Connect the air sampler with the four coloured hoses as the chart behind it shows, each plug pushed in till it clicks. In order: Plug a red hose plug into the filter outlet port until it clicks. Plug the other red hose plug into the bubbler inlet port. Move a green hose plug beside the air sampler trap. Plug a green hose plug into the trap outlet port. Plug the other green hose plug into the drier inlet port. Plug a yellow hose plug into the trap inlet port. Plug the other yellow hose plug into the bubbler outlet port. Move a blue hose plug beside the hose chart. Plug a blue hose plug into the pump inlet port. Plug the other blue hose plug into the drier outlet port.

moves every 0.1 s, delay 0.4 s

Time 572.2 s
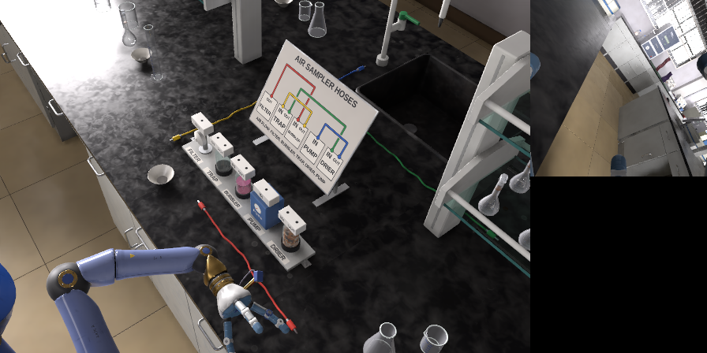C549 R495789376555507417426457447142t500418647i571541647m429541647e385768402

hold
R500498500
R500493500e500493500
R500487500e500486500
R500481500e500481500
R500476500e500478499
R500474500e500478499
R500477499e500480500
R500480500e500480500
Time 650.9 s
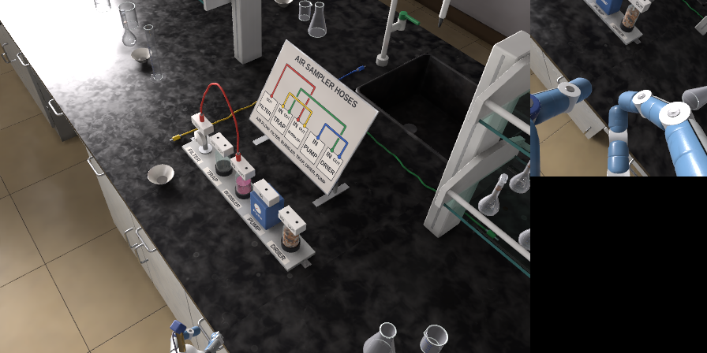C549 R471756361529557576589514456019t500464647i507504647m492504647e428678249

hold
hold
hold
hold
B503499500
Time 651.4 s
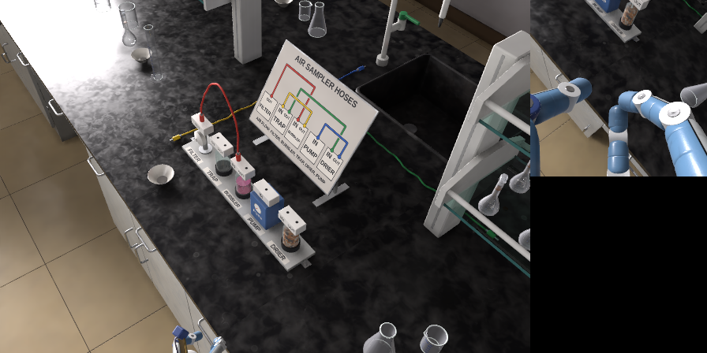C549 R472756359529558576589514456019t500464647i507504647m492504647e429678246

B507498500
B511498500
B514497501
B518496501
B522495501
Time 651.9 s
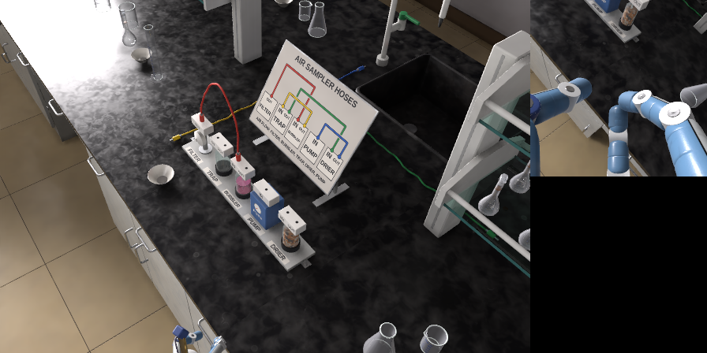C549 R472756360529557576589513456019t500464647i507504647m492504647e430678246

B527494501
B530493501
B533493501
B536492501
B539491501
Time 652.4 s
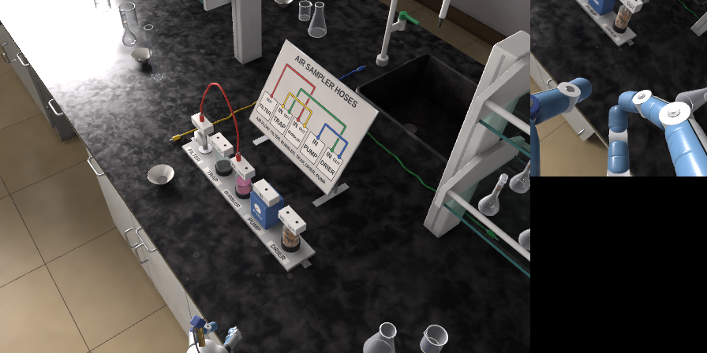C549 R480756365529558577589513456019t500464647i507504647m492504647e437678251

B541490501
B544490501
B546490502
B547490502
B548489502
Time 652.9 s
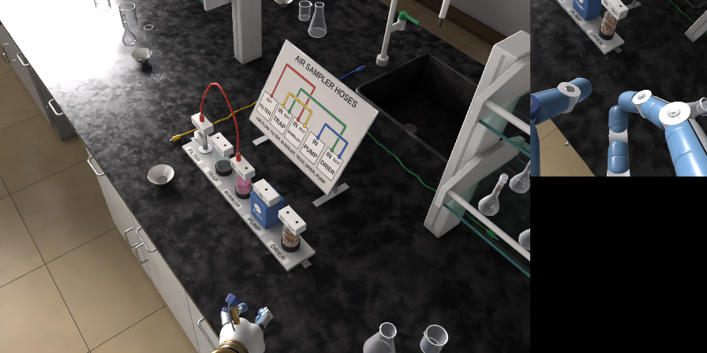C549 R497756376529558577589513457019t500464647i507504647m492504647e453678261

B549488501
B551488501
B551489502
B550489502
B550489502
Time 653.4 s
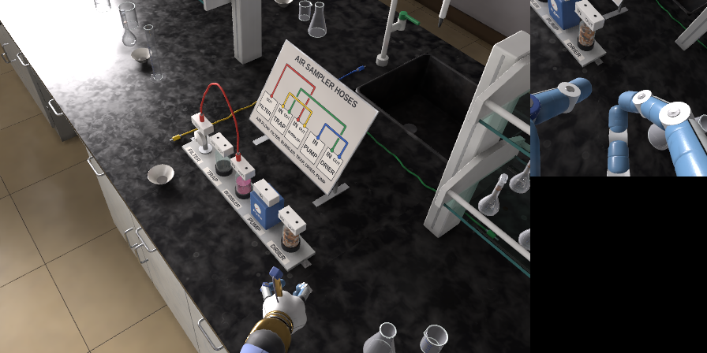C549 R515756389528558577589513457019t500464647i507504647m492504647e475678276

B550489502
B548489501
B546489501
B545489502
B543490502
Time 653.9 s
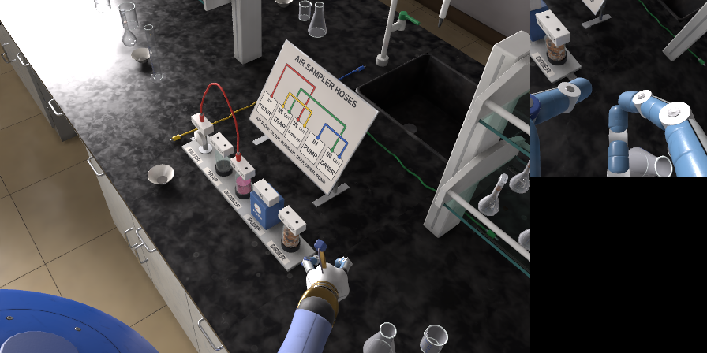C549 R541756407528558577590514458019t500464647i507504647m492504647e498678291

B541491501
B537492501
B535492501
B532493501
B529494501
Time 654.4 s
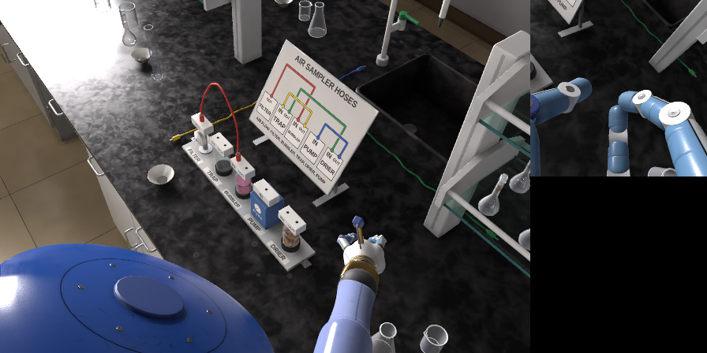C549 R561756421527558577590514458019t500464647i507504647m492504647e520678306

B525494501
B521495501
B517496501
B513497500
B509498500
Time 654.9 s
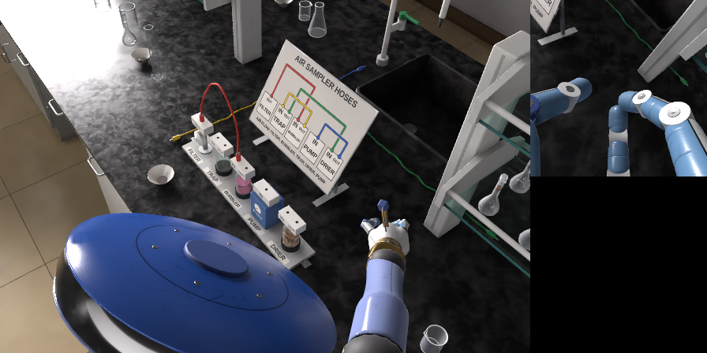C549 R575756432527558577590513459019t500464647i507504647m492504647e535678316

B505499500
hold
hold
hold
R501502499499501501500
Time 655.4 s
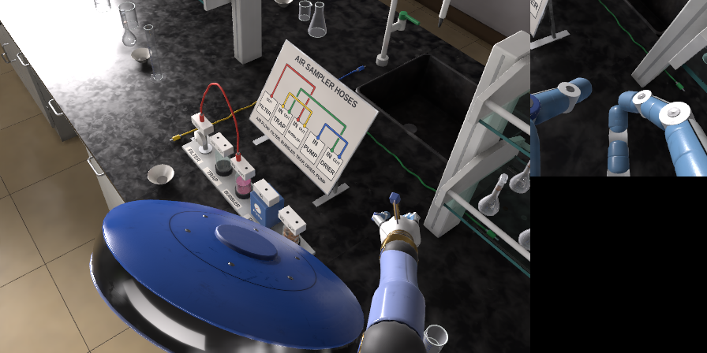C549 R581756436527558577590514459019t500464647i507504647m492504647e542678321

R502507498498502503500
R504515495496504505500
R505524492493506508500
R505531489491507512500
R503536486490509516500
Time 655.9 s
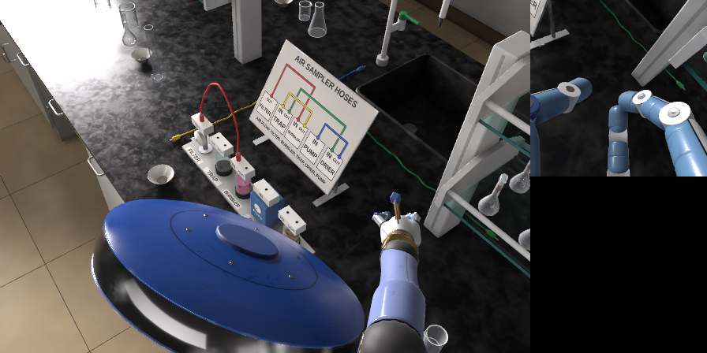C549 R582757436527559576590514458019t500464647i507504647m492504647e542678322

R500539485490510519500
R496540486491510521500
R492539488493510523500
R489535492495511525500e507505527
R488530498498512526500e506507530
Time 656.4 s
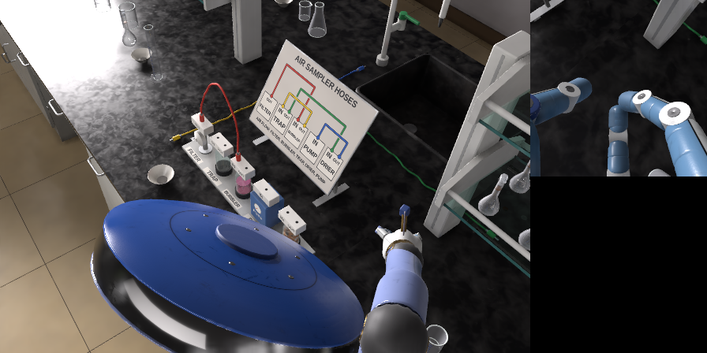C549 R583773430522574564578526444019t500464647i508504647m492504647e544678328

R490523506502513525500e507508529
R496517511505514523500e509510528
R503510516509515520500e509510527
R512505519512516516500e509511526
R521502520514516512500e509512524
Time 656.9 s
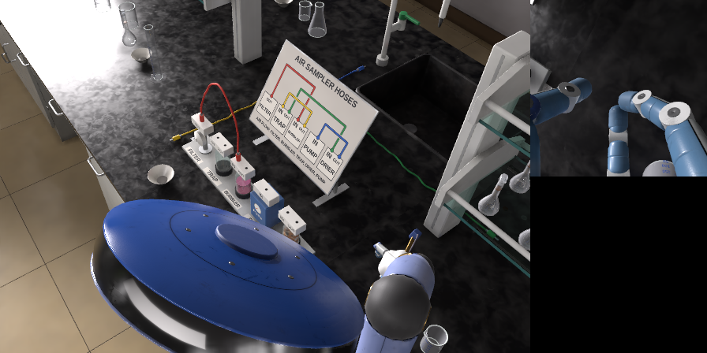C549 R577792426497583555548550427019t500464647i507504647m492504647e549681342

R528499518515516508500e509512522
R532497515515516504500e508511519
R533497511513515501500e506510517
R532497507511514499500
R527496504509512498500
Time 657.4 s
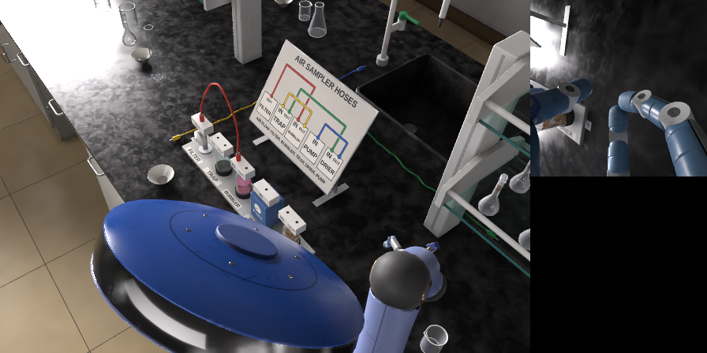C549 R581796435490570570512571430019t500464647i508504647m492504647e553686356

R521497501506509498500
R513498500504505499500
R506499500502502499500
hold
hold
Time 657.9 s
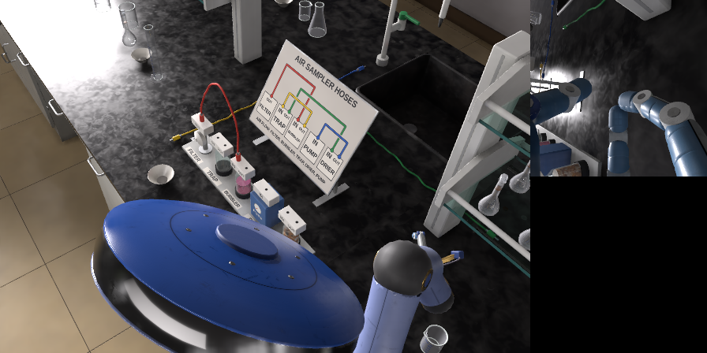C549 R600794441510552585493585448019t500464647i508504647m492504647e557691365

hold
Rt500506501i500500501m500500501
Rt500524502i498500501m498501503
Rt500545497i503505506m494503507
R500500500t500559485i503506506m493504507
Rt500545483i506507506m497501504
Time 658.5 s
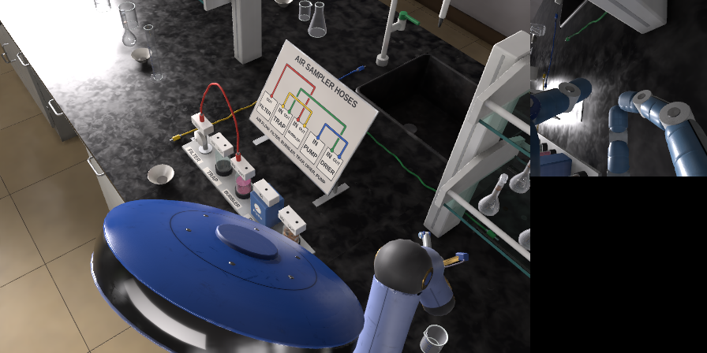C549 R602793441513550586493587451019t500464647i508504647m492504647e557692366

Rt500526486i506505504m502499500
Rt500508494i500501501m500500501
Rt500506495
Rt500501499m498501501
Rt500487508i499499500
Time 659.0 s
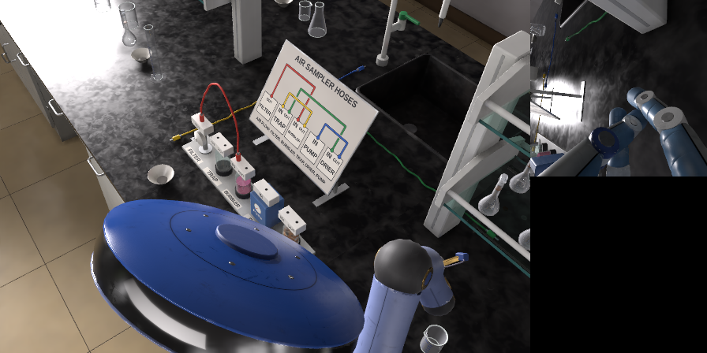C549 R602793441513550586493587451024t500526636i513512654m485508655e557692366

Rt500487508
Rt500487508
Rt500485507
Rt500485506
Rt500485506
